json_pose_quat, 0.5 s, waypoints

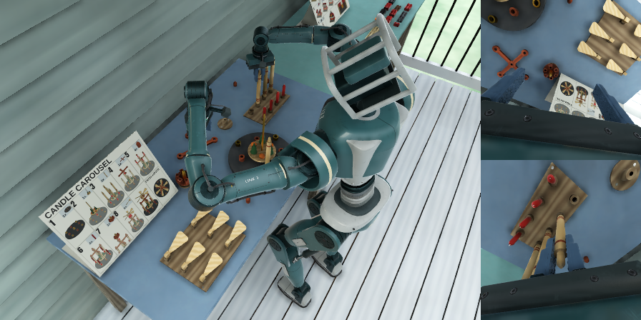R 583 -128 175, 0 0 -100, 43 90 0, 17. L 369 359 313, 0 0 -100, -50 87 1, 110. Base. Camera -324 835 1249, 46 -43 -78, -68 -73 0
{"right": {"position": [0.583, -0.128, 0.175], "rotation": [0.001, 0.221, 0.975, 0.001], "gripper": 0.017}, "left": {"position": [0.369, 0.359, 0.313], "rotation": [0.000, 0.259, -0.966, -0.003], "gripper": 0.110}, "base": [0.000, 0.000, 0.000]}

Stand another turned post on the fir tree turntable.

{"right": {"position": [0.577, -0.119, 0.207], "rotation": [0.002, 0.216, 0.976, 0.001], "gripper": 0.000}}
